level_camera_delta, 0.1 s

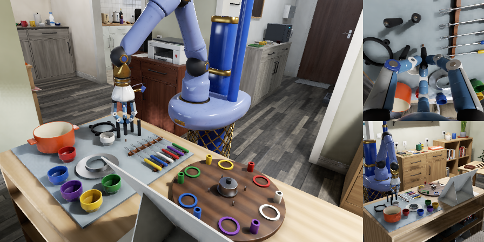R -209 418 852, 0 100 0, 20 0 -98, 10, tips 0 -12 146, 11 7 146, -12 7 146. Base. Camera 531, 2 44 90, 100 -6 0

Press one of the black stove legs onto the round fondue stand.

R519480488500500500490t500507497i492495496m508495496
